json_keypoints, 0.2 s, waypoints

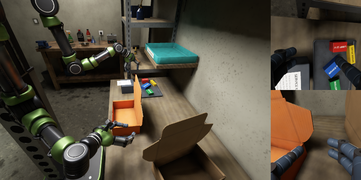R 476 -285 141, 87 37 -34, 38 -92 -3, 44, tips 0 -31 145, 12 30 147, -12 30 147. L 566 370 150, 22 17 -96, 98 -6 21, 72, tips 0 45 146, 12 -44 147, -12 -44 147. Base. Camera 453 -649 599, 12 83 -55, 99 -13 1
{"right": {"points": [371.7, -328.7, 181.8, 463.5, -255.0, 142.1, 487.9, -314.4, 140.2], "thumb": [0.0, -31.4, 145.4], "index": [11.5, 29.7, 146.9], "middle": [-11.5, 30.2, 146.8]}, "left": {"points": [540.4, 349.9, 265.3, 611.5, 367.3, 159.6, 521.4, 372.7, 140.2], "thumb": [0.0, 45.4, 145.9], "index": [11.5, -44.4, 147.0], "middle": [-11.5, -43.6, 146.9]}, "base": [0.0, 0.0, 0.000]}

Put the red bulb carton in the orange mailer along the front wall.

{"right": {"points": [371.6, -328.8, 181.5, 463.5, -255.2, 141.8, 487.8, -314.4, 139.8], "thumb": [0.0, -31.7, 145.4], "middle": [-11.5, 29.9, 147.3]}, "left": {"points": [588.5, 349.7, 237.8, 655.6, 368.9, 129.8, 564.4, 370.4, 113.2], "thumb": [0.0, 45.7, 145.9], "index": [11.5, -44.7, 147.0], "middle": [-11.5, -44.0, 146.9]}}
